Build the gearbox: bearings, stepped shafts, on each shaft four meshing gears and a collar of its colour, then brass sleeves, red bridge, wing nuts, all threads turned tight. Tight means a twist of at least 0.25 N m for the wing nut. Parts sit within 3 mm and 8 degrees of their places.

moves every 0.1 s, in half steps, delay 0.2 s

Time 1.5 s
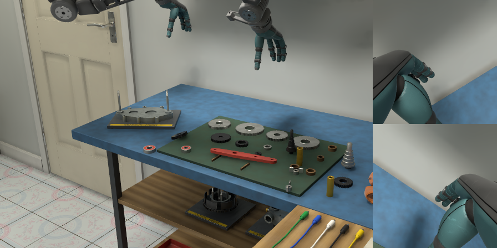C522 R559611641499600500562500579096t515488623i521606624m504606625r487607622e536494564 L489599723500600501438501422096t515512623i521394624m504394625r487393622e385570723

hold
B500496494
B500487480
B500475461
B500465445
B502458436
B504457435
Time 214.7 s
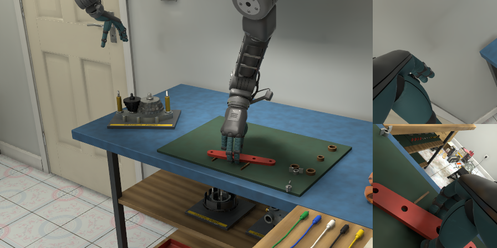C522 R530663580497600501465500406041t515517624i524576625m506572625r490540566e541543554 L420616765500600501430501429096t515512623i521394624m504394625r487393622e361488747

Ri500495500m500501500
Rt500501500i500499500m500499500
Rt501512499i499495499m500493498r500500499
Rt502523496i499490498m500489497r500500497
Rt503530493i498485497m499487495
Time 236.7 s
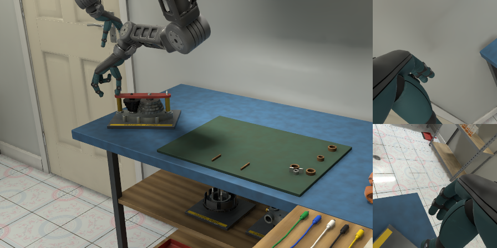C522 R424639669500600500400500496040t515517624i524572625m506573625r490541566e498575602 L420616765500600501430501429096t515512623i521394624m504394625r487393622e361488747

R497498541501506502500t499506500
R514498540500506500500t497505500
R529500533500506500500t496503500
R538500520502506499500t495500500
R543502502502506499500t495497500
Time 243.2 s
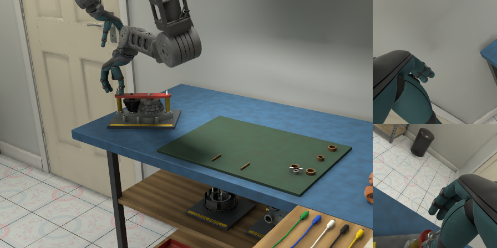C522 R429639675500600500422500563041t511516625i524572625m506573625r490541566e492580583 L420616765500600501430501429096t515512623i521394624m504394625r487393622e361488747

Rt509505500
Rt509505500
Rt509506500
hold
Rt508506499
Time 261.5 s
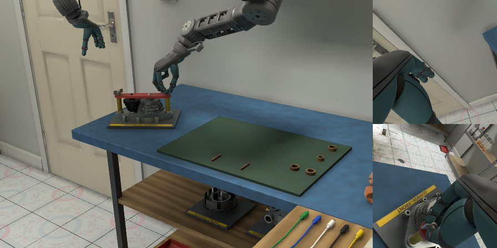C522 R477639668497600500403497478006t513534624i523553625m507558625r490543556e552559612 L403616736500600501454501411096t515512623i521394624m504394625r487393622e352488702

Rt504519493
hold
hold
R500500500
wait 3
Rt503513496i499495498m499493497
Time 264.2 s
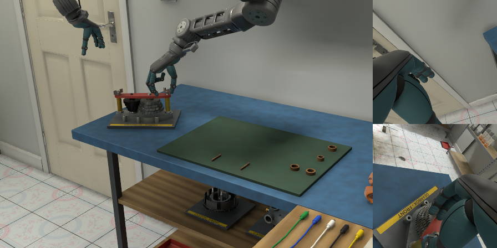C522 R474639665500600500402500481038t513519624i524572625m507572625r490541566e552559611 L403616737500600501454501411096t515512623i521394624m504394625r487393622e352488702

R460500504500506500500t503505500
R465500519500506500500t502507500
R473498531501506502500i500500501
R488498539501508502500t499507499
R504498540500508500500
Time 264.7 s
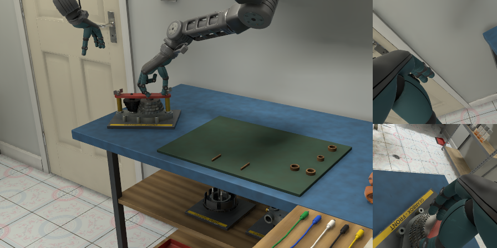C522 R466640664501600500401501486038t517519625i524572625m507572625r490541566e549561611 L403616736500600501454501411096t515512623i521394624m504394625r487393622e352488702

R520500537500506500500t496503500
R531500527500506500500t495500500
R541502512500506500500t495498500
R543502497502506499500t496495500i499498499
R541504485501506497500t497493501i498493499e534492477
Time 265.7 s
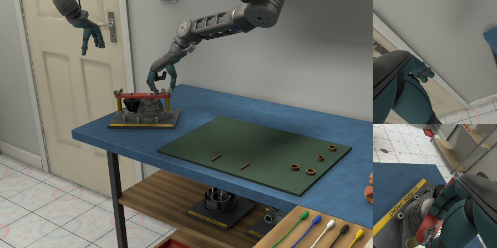C522 R474639667500600500400500498035t509521624i524571625m507572625r490541566e553560609 L403616737500600501453501411096t515512623i521394624m504394625r487393622e352488702

R461502492500506500500t507502500
R461502505498508501500t507505500
R468500522498508501500t505508500
R477498531500508500500t503510499
R492498539502506499500t500511499
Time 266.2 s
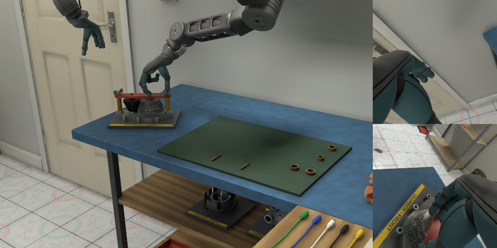C522 R466640665500600500400500504044t517513625i523573625m507572625r490541566e551562608 L403616736500600501454501411096t515512623i521394624m504394625r487393622e352488702

R508500540502506499500t498509499m499500500
R525500535500506500500t496507499
R535500523500506500500t494503499
R543500506500506500500t493499500
R543502493502506499500t494496501i500496500
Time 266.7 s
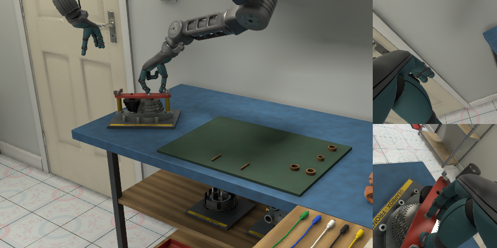C522 R467639673500600499400500510031t520527624i524574625m506572625r490541566e548562611 L403616736500600501454501411096t515512623i521394624m504394625r487393622e352488702

R538504478501508497500t495494501
R523504469499508498500t497491501
R506504462500506500500t499491501
R492504460500506500500t503491501
R476504467498506501500t505494501
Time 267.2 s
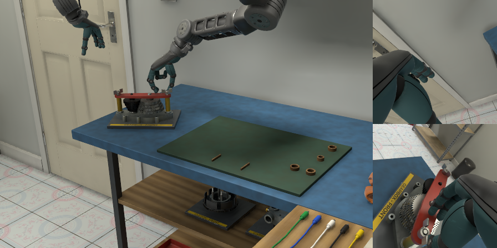C522 R474639670500600500401500516032t510525623i524572626m506572625r490541566e553562606 L403616737500600501454501411096t515512623i521394624m504394625r487393622e352488702

R466502481498508501500t507497501
R462500498498508501500t508501501e483506510
R462500509500506500500t508504501
R470500525500506500500t506508500
R481502534500506500500t504510500
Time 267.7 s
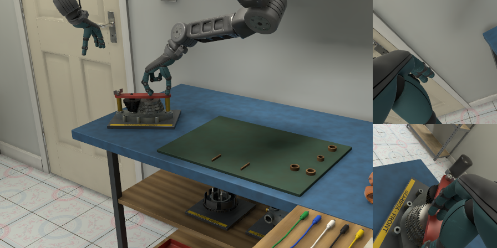C522 R468639666500600500402500522044t514512625i524572626m506572625r490541566e553563603 L403616736500600501453501411096t515512623i521394624m504394625r487393622e352488702

R497502539500508500500t501511499
R514502538500506500500t498510499m501503502
R529498528500506500500t496508499m500501501
R537500518500506500500t494504499
R543500502502508499500t493500499m500499499
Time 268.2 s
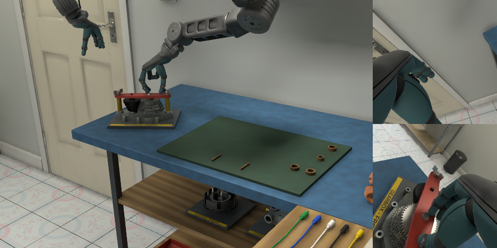C522 R466639674500600499404500527033t522524624i524572626m506573626r490541566e548564608 L403616736500600501454501411096t515512623i521394624m504394625r487393622e352488702

R539502488502506499500t493497500
R531502472500506500500t494493501
R519504465500506500500t496491501
R502504462499508498500t498489501
R486504462497506499500t502490501
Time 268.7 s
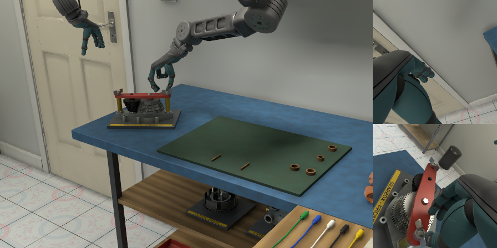C522 R474639672500600501406499533027t512529623i524572626m506572625r490541566e553563603 L403616737500600501454501411096t515512623i521394624m504394625r487393622e352488702

R471502472498506501500t505492501
R464502484500506500500t507496501
R460502499500508500500t509499501
R463502515498508501500t509504501
R474500530498508501500t507507500
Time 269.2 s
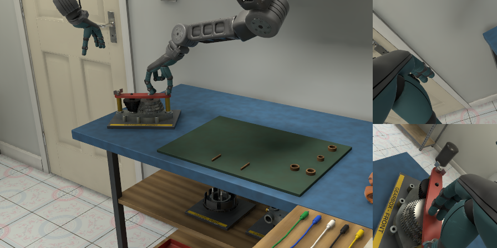C522 R469639667500600500408500538043t510513624i524572626m506572625r490541566e553565599 L403616737500600501454501411096t515512623i521394624m504394625r487393622e352488702

R488500539500506500500t504509500i500503500m500503501
R502500546503506501500t501510499i499508501m500505502
R520498551504508500500t499510499i500513502m500505502
R534500539502508499500t496508499i499513502m500501500
R539502512502508499500t494505500i500503501
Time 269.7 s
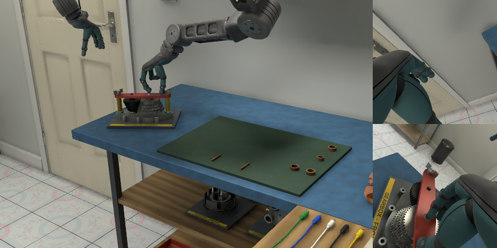C522 R466639673499600499410500543036t521519625i524568624m506573625r490541566e548566602 L403616736500600501454501411096t515512623i521394624m504394625r487393622e352488702

R541502494502508499500t494501500i500499500m500499500
R538502482502506499500t493497500i500497500
R526502470499506498500t494494501
R513504463499506498500t496491501
R494504463500506500500t498490501i500499500
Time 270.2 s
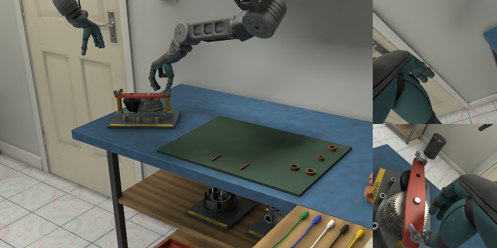C522 R474639674500600501413499549028t515530623i524573625m506573625r490541566e552565600 L403616737500600501454501411096t515512623i521394624m504394625r487393622e352488702

R483504468498506501500t501490501
R483502479t504492501
R490502487498502501500t507494501
Rt509497501
Rt511499501
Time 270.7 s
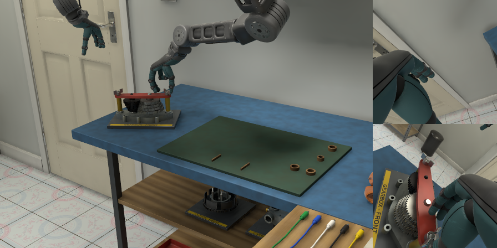C522 R473639669500600500415500553038t507519624i523572625m506573625r490541566e553567594 L403616737500600501454501411096t515512623i521394624m504394625r487393622e352488702

Rt511501501
Rt511502501
Rt511503500
R495502489498488501500t511503500
R494502487498472501500t511504500
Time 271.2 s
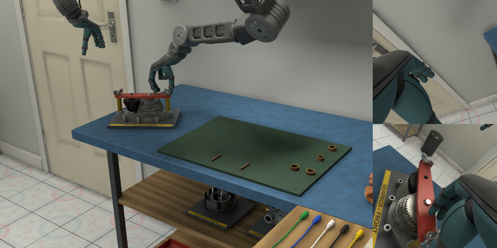C522 R473639669500600501415500553040t511517625i523572625m506573625r490541566e553567594 L403616737500600501454501411096t515512623i521394624m504394625r487393622e352488702

R494500487498454501500t511504500
R493498486498446501500t510505500
R494490487498450501500
R495484489498462501500t507506499e506478535
R497472495498478501500t505506499
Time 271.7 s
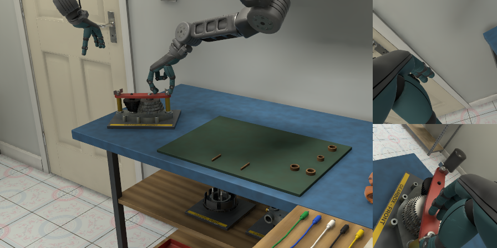C522 R473639668500600501403500524039t517518625i523572625m506573625r490541566e555563601 L403616737500600501454501411096t515512623i521394624m504394625r487393622e352488702

R503462501t503507499
R512472512t500506499
R524490522t495500500
R518502518t493498500
R506502508t494497500
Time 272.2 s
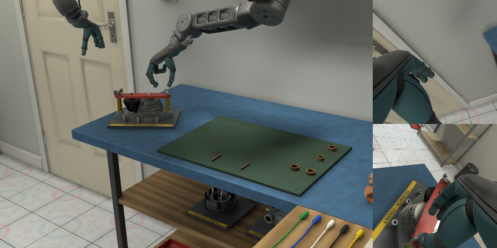C522 R474633668500600500401500511033t522524624i523572625m506573625r490541566e557558606 L403616736500600501454501411096t515512623i521394624m504394625r487393622e352488702

hold
hold
R504498505500494500500t500504500i500495500m500495500
R503496507500490500500
R503494507501492502500i500495500m500494500
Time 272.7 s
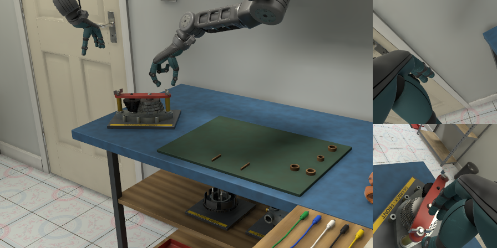C522 R476633670500600500401500511035t515522624i523572625m506572625r490541566e557558607 L403616736500600501454501411096t515512623i521394624m504394625r487393622e352488702

Rt500503500i500497500
Rm500498500
Rt500509498i500495499m500496498r500500498
Rt500502499i500498499m500498499r500499500
R499504494499500498500t500498500i500501500m501500500r500500501
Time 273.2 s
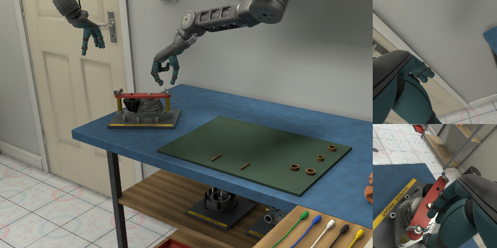C522 R476632671499600500400499506023t515527624i523566625m506566625r490541566e557558608 L403616736500600501454501411096t515512623i521394624m504394625r487393622e352488702

R500510480t500497501i500502501m500502501
R497518475
R500524480t500500501
R500528491
R501530497
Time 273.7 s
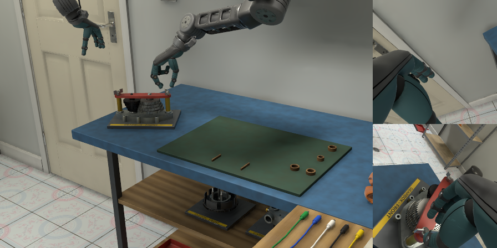C522 R476635668500600500400500506022t515528624i524565626m506565625r490541566e557558607 L403616736500600501454501411096t515512623i521394624m504394625r487393622e352488702

R498522501
R500512500
hold
hold
hold
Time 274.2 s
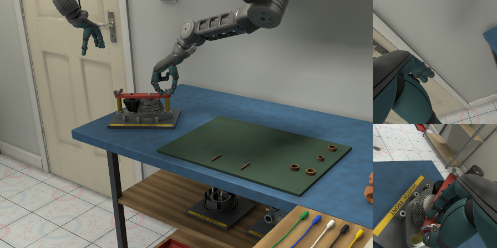C522 R476640667500600500400500506022t515528625i524565626m506565625r490541566e555560606 L403616737500600501454501411096t515512623i521394624m504394625r487393622e352488702

Rt500505500i500495500m500495500
R500500500500502500500t500505499i500497499m500498499r500500499
Rt500504500i500496500m500496500r500499500
R500500500500502500500t500506498i500496499m500497499r500500499
R498500501500502500500t501513496i499493498m500494498r500500497
R498500501500506500500t502519494i499491497m500492497
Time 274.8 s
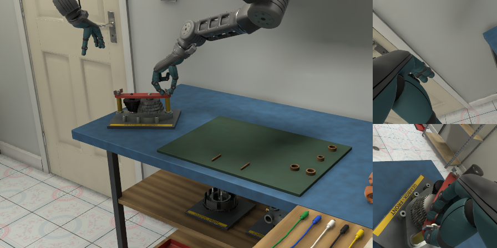C522 R476640667500600500400500507015t515532624i524562625m506562625r490540566e555560606 L403616736500600501454501411096t515512623i521394624m504394625r487393622e352488702

R498500501500520500500t501511497i499496499m500496498r500500497
R496498502500534500500t500512496m499494497r500500497
R496498500500540500500t500509497m499495498
R494500501502542499500t500506498i500502500m500496499r500500497
R495500503502544499500t501504499i501503501m500498500r500501497
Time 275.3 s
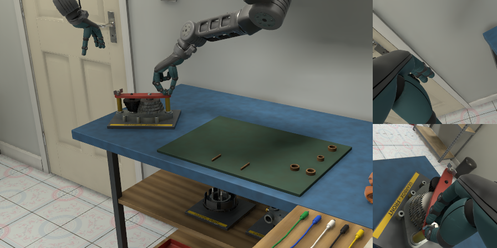C522 R477640667500600499402501519007t516536624i523555624m506561625r490540562e556561603 L403616736500600501453501411096t515512623i521394624m504394625r487393622e352488702

R495500503501544502500t502502499i501504501
R496500502501544502500m500499499
R497500504502544499500t504503499r500501500
R499500503502544499500t505505499m500498499
R499500503500544500500t505510498i499498500m499496499
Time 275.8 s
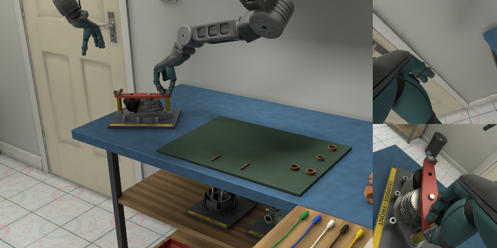C522 R476640667500600499415500553012t513533624i523558625m506561625r490541558e555565593 L403616736500600501454501411096t515512623i521394624m504394625r487393622e352488702

R499500503500544500500t506516495i499495498m499493497
R497500504502544499500t507517495i499494498m499491497r500501499
R497500504502544499500t506515496r500501498
R497500504502544499500t506513496i500499500
R497500504500544500500t507511497i500501501m499493498
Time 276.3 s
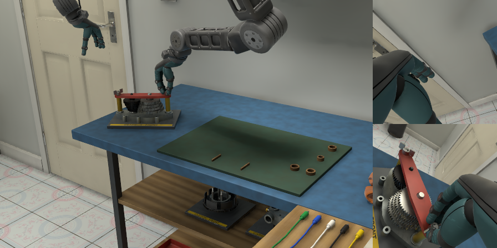C522 R475640667500600499440500580008t513535623i523555623m507562625r490542558e548572581 L403616736500600501454501411096t515512623i521394624m504394625r487393622e352488702

R500500504499542498500t508509498i501503501m499494498
R500502504501532497500t508506499m498495498
R501502502501522497500t507504499i501503501m498496498
R501502502500518500500t507504499m499497499r500499502
R504502503500516500500t507503500i500502501m499497499r500499503
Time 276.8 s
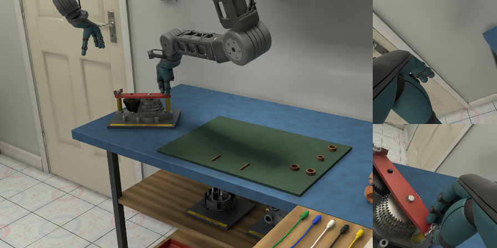C522 R475640668500600499471501596011t510533624i523556624m507562626r490543556e536578572 L403616736500600501454501411096t515512623i521394624m504394625r487393622e352488702

R504502503500516500500t506504499i500502500r500498504
R503502501501516497500t506504500r500499503
R503502501501516497500t507504500i500501500r500499503
R505502502499516498500t508506499i500499500m499496499e485504496
R505502502500516500500t509510498i499497499m499494498r500500499
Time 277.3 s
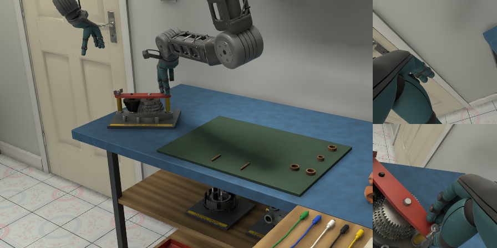C522 R474640668499600499483500599014t507531624i524559625m507563626r490541560e531579570 L403616736500600501454501411096t515512623i521394624m504394625r487393622e352488702

R505502502500516500500i500498499r500501497
R504502500499516498500t509509499i500499500
R505502502499516498500r500501498
R505502502499516498500r500501498
R505502502500516500500t509508499m498495499
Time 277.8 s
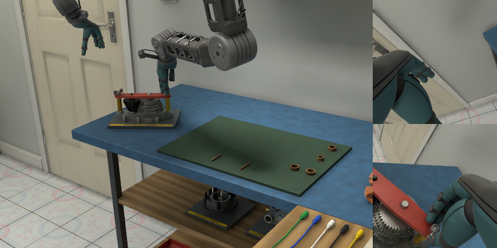C522 R474640668499600500495500600013t507532624i523557624m508563626r490542559e526580568 L403616736500600501454501411096t515512623i521394624m504394625r487393622e352488702

R505502502499516498500t509506499i500501500
R504502500499516498500t509505500m498496499r500499502
R505502502499518498500i500502501r500499503
R507502501501518497500t510504500r500499503
R506502499499516498500t510504500r500499503
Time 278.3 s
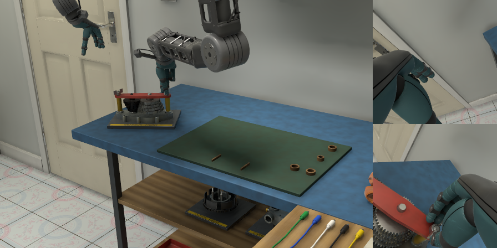C522 R474639668499600499507501600014t505532624i523558625m508563626r490542558e522581567 L403616737500600501454501411096t515512623i521394624m504394625r487393622e352488702

R506502499499516498500i500501500m499497499r500499503
R503500501500496500500
R502500499
Rr500500501
hold
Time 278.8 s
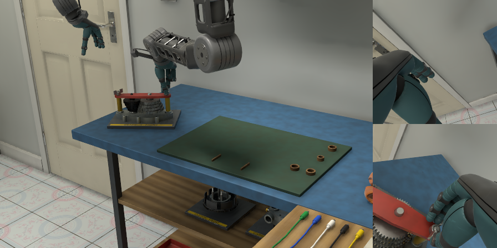C522 R474639669499600500516500599015t505531624i523560625m508563626r490541563e518581566 L403616737500600501454501411096t515512623i521394624m504394625r487393622e352488702

hold
R502500499500484500500t509500501i500503501m499500500
R501498497500464500500t508485503i501518503m500515502r500500501
R503496496500446500500t508466501i501536501m500529502r500500502
R501490497500440500500t504461498i500538498m499540499
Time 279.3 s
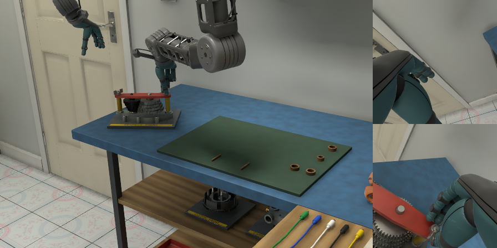C522 R474639668499600500509500600016t506531624i523560626m508563626r490541564e521581567 L403616736500600501453501411096t515512623i521394624m504394625r487393622e352488702

R499466498500454500500t502470496i499526496e572482530
R501440497498474501500i499513497
R513424494499488503500
R535424490
R567436482500500500500
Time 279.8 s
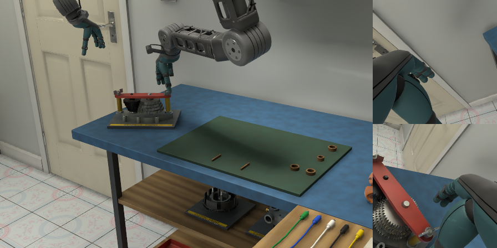C522 R475633668500600500470500595096t514489623i524604625m507605626r490541565e537577572 L403616737500600501454501411096t515512623i521394624m504394625r487393622e352488702

R591452472
R604464468
R605466470
R586472477
R563480483
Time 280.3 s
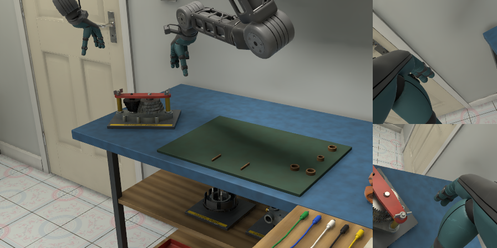C522 R492618663500600500469500595096t515487623i523606624m507606626r490541565e552570565 L403616736500600501453501411096t515512623i521394624m504394625r487393622e352488702

R533490491
hold
hold
R500500500
hold
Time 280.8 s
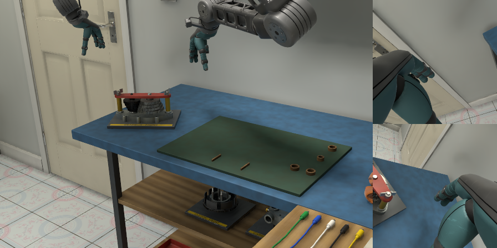C522 R506614659499600500469500595096t515487623i523606624m507606626r490541565e561562559 L403616737500600501454501411096t515512623i521394624m504394625r487393622e352488702

hold
hold
hold
hold
hold
